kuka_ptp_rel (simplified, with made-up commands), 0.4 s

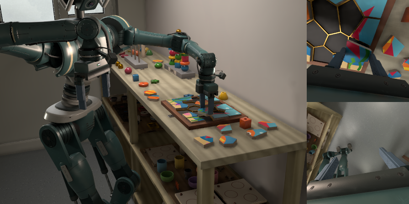R joints -8 109 20 113 -68 92 -152, 357 -394 260, 0 0 -100, 0 -100 0, 110. L joints 79 31 -87 81 -98 85 -84, 527 150 61, 0 -1 -100, 71 -70 1, 63. Torso joints 431. Base. Camera 962 -1209 597, -42 84 -33, 90 44 -3

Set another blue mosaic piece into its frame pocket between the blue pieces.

L: PTP_REL {A1 -0.44, A2 -0.39, A3 -0.26, A4 -0.69, A5 -0.15, A6 -0.38, A7 -0.75}
L: GRIP(60.1)
